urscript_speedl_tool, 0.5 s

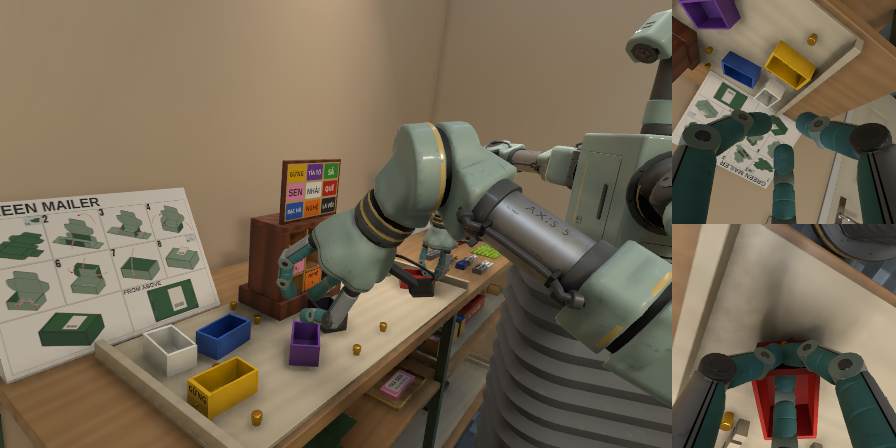R 322 408 1121, 0 100 0, -62 0 -78, 1, tips 0 -7 146, 6 1 144, -11 7 147. L -18 216 475, -46 77 43, 27 59 -76, 24, tips 0 20 147, 17 -10 147, -17 -10 147. Base. Camera 456, 2 24 97, 100 -9 0

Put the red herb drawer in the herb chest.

speedl(in_tool([-0.010, 0.076, -0.090, 0.00, 0.00, 0.05]), a=5) # right
rq_move(215) # right
set_thumb([0.000, 0.000, 0.000]) # right
set_index([0.000, 0.000, 0.000]) # right
set_middle([0.000, 0.000, 0.000]) # right
speedl(in_tool([0.001, 0.000, 0.000, 0.00, 0.00, 0.00]), a=5) # left
rq_move(213) # left
set_thumb([0.000, 0.000, 0.000]) # left
set_index([0.000, 0.000, 0.000]) # left
set_middle([0.000, 0.000, 0.000]) # left
set_base([0.000, 0.000, 0.000])
